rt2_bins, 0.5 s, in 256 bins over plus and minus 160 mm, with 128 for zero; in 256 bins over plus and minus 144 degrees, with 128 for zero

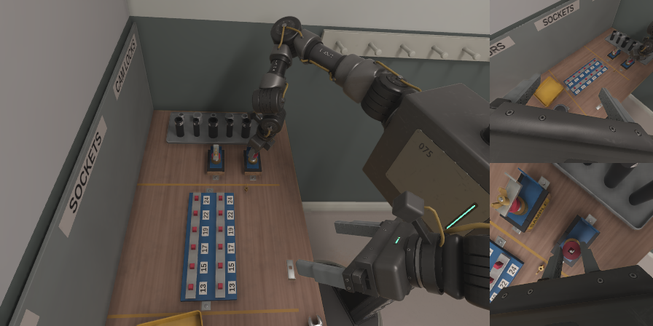R 312 -499 88, 13 -23 -96, -86 -51 0, 32. L 472 62 515, 47 -63 -63, -88 -40 -26, 110. Base. Camera 689 191 935, -29 -58 -76, -93 36 7

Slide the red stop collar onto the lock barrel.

0 128 128 118 128 128 128 254 128 128 128 128 128 128 0 128 128 128
